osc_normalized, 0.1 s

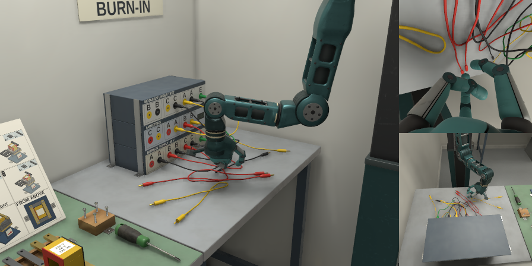R 344 60 913, 1 -66 -75, 1 -75 66, 30, tips 0 29 106, 17 10 152, -17 10 152. Base. Camera -256 1079 1441, 55 -77 -34, -82 -58 -1

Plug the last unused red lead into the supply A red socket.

[-0.015, -0.021, -0.036, 0.031, 0.003, -0.100, 0.60, 0.000, 0.000, 0.000, 0.000, 0.000, 0.000, 0.000, 0.000, 0.000, 0.000, 0.000, 0.000]
